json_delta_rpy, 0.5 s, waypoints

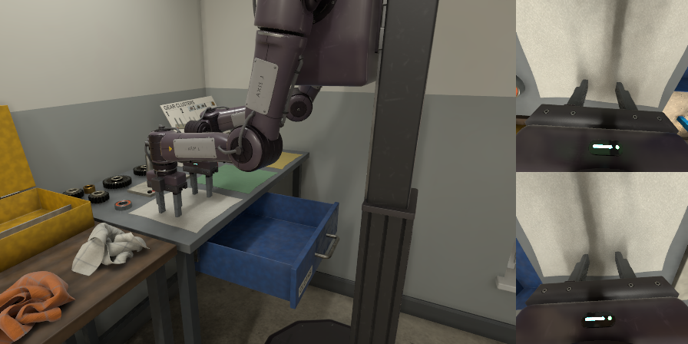R 480 -16 820, 0 0 -100, 100 0 0, 49. L 480 143 819, 0 0 -100, -100 0 0, 52. Base. Camera -155 800 1237, 43 -84 -32, -89 -46 -1

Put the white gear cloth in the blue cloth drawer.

{"right": {"position": {"x": -0.2, "y": -0.5, "z": -6.3}, "rotation": {"roll": 0.1, "pitch": 0.0, "yaw": 0.0}}, "left": {"position": {"x": -1.5, "y": -1.0, "z": -5.7}, "rotation": {"roll": 0.0, "pitch": -0.1, "yaw": 0.0}}, "base": {"forward": -0.2, "left": -0.1, "turn_left": 0.0}}
